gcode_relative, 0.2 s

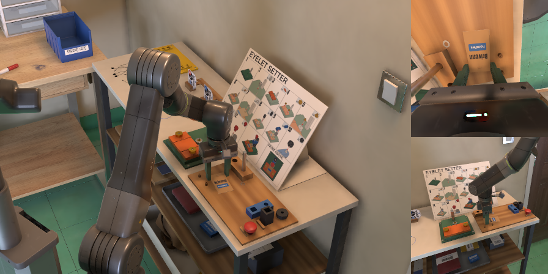R 570 74 20, 0 0 -100, -84 54 0, 50. Base. Camera -493 -709 1136, 63 50 -59, 62 -79 0

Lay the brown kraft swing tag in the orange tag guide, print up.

G91 G1 X-3.3 Y-5.3 Z0.0 A0.0 B0.0 C1.0 S48.4
